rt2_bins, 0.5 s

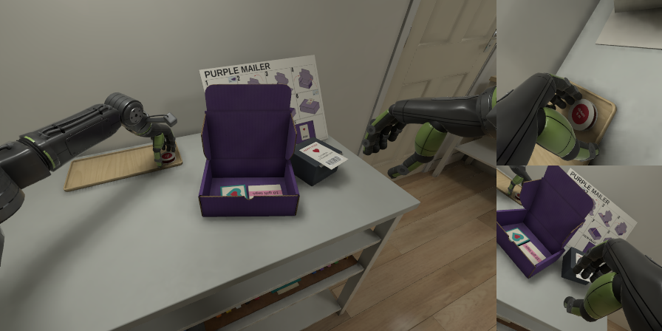R 457 -126 235, 15 20 -97, 77 59 24, 36, tips 15 21 125, 21 72 126, 4 72 125, -13 72 122, -28 75 109. L 641 411 31, -3 1 -100, -100 -8 3, 71, tips 15 -4 125, 21 -89 125, 4 -90 125, -13 -90 121, -27 -88 109. Base. Head 13 37. Camera 107 20 458, 77 18 -61, 22 -97 0

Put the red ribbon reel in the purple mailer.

0 128 128 128 128 128 128 158 128 128 128 128 128 128 128 128 128 128 128 128 128 128 128 119 127 126 127 127 127 69 128 128 128 128 128 128 128 129 128 128 128 128 128 128 128 128 128 128 128 128
